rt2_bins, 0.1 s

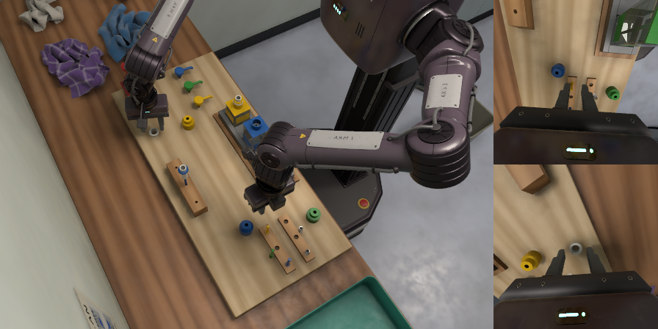R 615 -179 70, 1 0 -100, 93 -38 0, 42. L 477 220 140, 0 -1 -100, -100 -1 0, 22. Base. Camera 770 558 1168, -26 -40 -88, -86 50 3

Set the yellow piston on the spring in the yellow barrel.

0 128 128 128 128 128 128 158 130 135 123 128 128 128 204 128 128 128
